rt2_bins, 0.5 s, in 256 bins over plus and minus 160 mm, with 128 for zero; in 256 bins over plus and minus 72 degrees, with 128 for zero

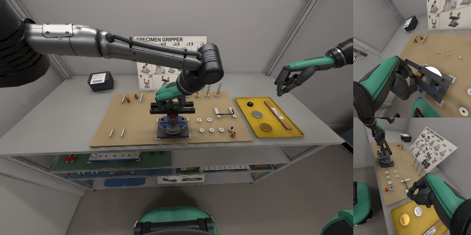R 475 -398 204, -24 24 -94, 71 70 0, 0, tips 10 47 123, 22 47 123, 6 44 68, -10 41 60, -22 40 54. L 459 -4 153, 0 0 -100, -51 -86 -1, 0, tips 18 -35 106, 19 -54 108, 7 -43 73, -10 -40 65, -22 -39 59. Base. Head -3 40. Camera 146 -5 457, 67 -4 -74, -5 -100 1

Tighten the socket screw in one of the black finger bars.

0 128 128 128 128 128 128 254 128 128 128 128 128 128 128 128 128 128 128 128 128 128 128 130 129 127 128 129 67 255 129 126 127 129 131 126 128 128 126 128 127 127 129 128 126 128 128 128 128 128
